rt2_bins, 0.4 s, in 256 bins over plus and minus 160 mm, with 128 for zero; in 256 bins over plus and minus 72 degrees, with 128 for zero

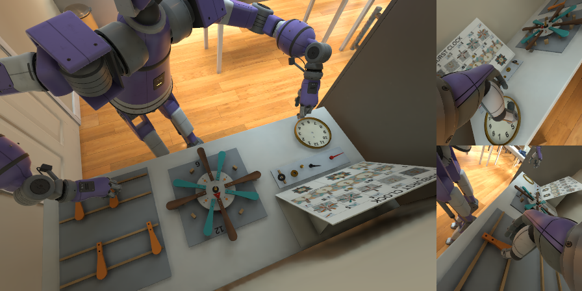R 130 -379 48, 0 0 -100, 50 87 0, 29, tips 15 25 125, 24 69 126, 6 69 126, -10 40 66. L 476 317 119, 0 0 -100, -59 81 0, 21, tips 17 -21 107, 17 -72 108, 6 -43 74, -10 -40 66. Base. Camera 545 -303 785, -28 38 -88, 77 63 3

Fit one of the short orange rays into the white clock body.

0 127 131 105 128 128 128 179 128 128 128 128 128 128 128 128 128 128 128 128 128 128 128 128 128 128 197 128 128 128 128 128 128 128 128 128 128 128 128 128 128 128
